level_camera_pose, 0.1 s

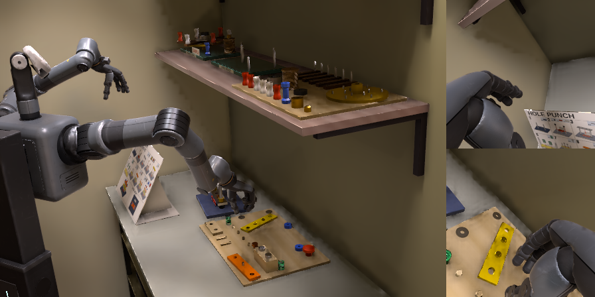R 6 845 1748, 0 100 1, 84 0 54, 27, tips 16 25 124, 26 69 125, 6 69 124, -13 40 67. L -471 464 2106, 0 100 0, -49 0 -87, 96, tips 17 13 122, 29 -106 123, 6 -107 125, -18 -107 121. Base. Camera 1779, -2 33 94, 100 7 0
R502711687500600501584500554027t500500500i500500500m500500500r500500500 L382616776500600500451500413096t500500500i500500500m500500500r500500500 B500500500

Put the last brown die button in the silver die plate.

R506715675500600501589500546028 L382616777
